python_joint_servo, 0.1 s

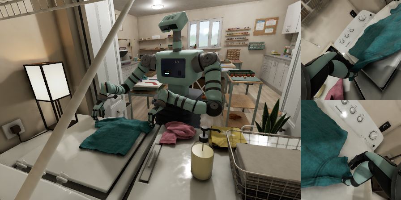R joints 25 37 -11 101 58 -92 48, 523 -295 50, 2 0 -100, 100 4 2, 34, tips 13 16 104, 18 63 105, 4 62 105. L joints 38 25 -65 118 26 -117 116, 418 31 40, 34 3 -94, -94 -2 -34, 0, tips 13 -33 106, 19 -42 105, 3 -40 106. Torso joints 342. Base. Camera 1013 470 470, -76 -55 -35, -57 82 -6
right.servo_j([0.432, 0.653, -0.196, 1.770, 1.006, -1.605, 0.845])
right.gripper.move(0.034)
right.move_thumb(0.013, 0.016, 0.104)
right.move_index(0.018, 0.063, 0.105)
right.move_middle(0.004, 0.062, 0.105)
left.servo_j([0.669, 0.430, -1.142, 2.056, 0.447, -2.043, 2.018])
left.gripper.move(0.000)
left.move_thumb(0.013, -0.033, 0.106)
left.move_index(0.019, -0.042, 0.105)
left.move_middle(0.003, -0.040, 0.106)
torso.move(0.342)
base.move(0.000, 0.000, 0.000)

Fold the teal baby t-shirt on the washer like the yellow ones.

right.servo_j([0.419, 0.654, -0.196, 1.774, 1.009, -1.604, 0.846])
left.move_thumb(0.016, -0.061, 0.093)
left.move_index(0.015, -0.025, 0.098)
left.move_middle(0.004, -0.030, 0.101)
